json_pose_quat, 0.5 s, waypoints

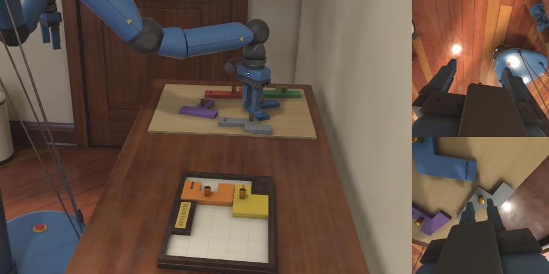R 612 -375 813, 0 0 -100, 9 -100 0, 28. L 325 486 844, 0 0 -100, 0 -100 0, 94. Base. Camera -372 -1491 1424, 53 73 -44, 81 -58 2
{"right": {"position": [0.612, -0.375, 0.813], "rotation": [0.001, 0.999, 0.045, -0.002], "gripper": 0.028}, "left": {"position": [0.325, 0.486, 0.844], "rotation": [0.000, -1.000, 0.000, 0.000], "gripper": 0.094}, "base": [0.000, 0.000, 0.000]}

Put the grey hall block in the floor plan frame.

{"right": {"position": [0.613, -0.376, 0.783]}, "left": {"position": [0.325, 0.487, 0.844]}}
